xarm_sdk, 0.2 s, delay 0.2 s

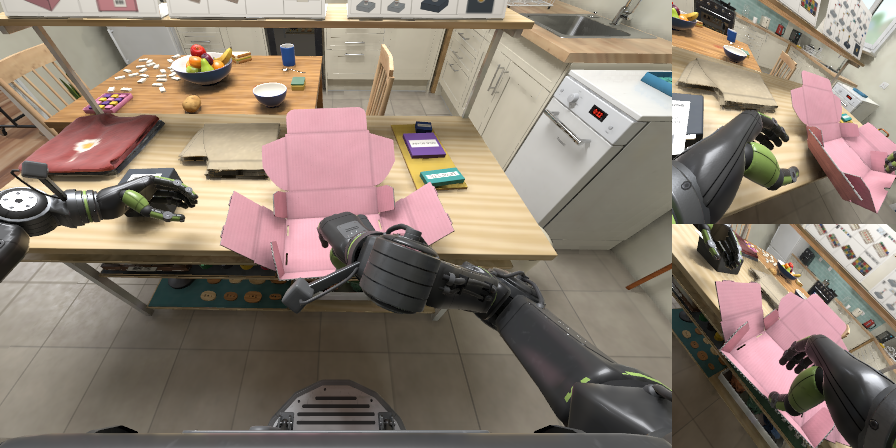R 352 6 907, 20 8 -98, 91 36 21, 44, tips 15 17 124, 21 76 125, 4 76 126, -12 77 122, -27 79 109. L 468 319 916, -8 -88 -46, -100 9 0, 41, tips 15 -19 125, 21 -75 125, 4 -75 126, -12 -76 122, -27 -77 109. Base. Head 0 50. Camera 98 3 1301, 64 0 -77, 0 -100 0
right.set_servo_cartesian([352.3, 5.6, 907.2, 167.7, 0.1, 111.6])
right.set_gripper_position(390)
right.move_thumb(15.0, 17.1, 124.2)
right.move_index(21.1, 76.2, 125.2)
right.move_middle(4.3, 76.2, 125.6)
right.move_ring(-12.3, 76.7, 121.8)
right.move_little(-27.2, 78.6, 109.4)
left.set_servo_cartesian([467.8, 319.5, 916.2, -179.9, -62.3, -95.5])
left.set_gripper_position(365)
left.move_thumb(14.9, -18.8, 124.7)
left.move_index(20.9, -75.0, 125.4)
left.move_middle(4.1, -75.2, 125.8)
left.move_ring(-12.4, -75.9, 121.8)
left.move_little(-27.5, -77.4, 109.5)
base.move(0.0, 0.0, 0.0)
head.move(0.0, 50.0)

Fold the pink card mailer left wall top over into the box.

right.set_servo_cartesian([352.4, 5.6, 907.2, 167.7, 0.0, 111.7])
right.set_gripper_position(395)
right.move_thumb(15.2, 17.0, 124.9)
right.move_index(21.1, 76.4, 125.2)
right.move_middle(4.3, 76.1, 125.6)
right.move_ring(-12.3, 76.5, 121.7)
right.move_little(-27.1, 78.2, 109.1)
left.set_servo_cartesian([483.6, 303.1, 883.6, -179.6, -62.1, -95.4])
left.set_gripper_position(370)
left.move_thumb(14.9, -18.9, 124.7)
left.move_index(20.9, -75.8, 126.1)
left.move_middle(4.0, -76.0, 125.5)
left.move_little(-27.6, -77.3, 109.5)
base.move(0.0, -0.1, 0.0)
